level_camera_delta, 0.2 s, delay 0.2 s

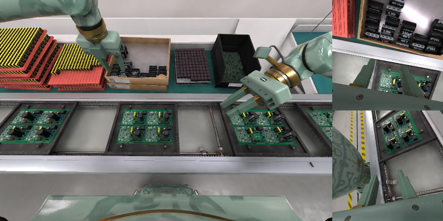R 190 282 189, -71 67 -23, 1 34 94, 38. L -196 266 368, 0 99 17, 100 1 -4, 50. Base. Head 0 57. Camera 496, 0 84 54, 100 0 0

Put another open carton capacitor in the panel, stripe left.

R500500500500500500500 L499489613501500500500 B500500500
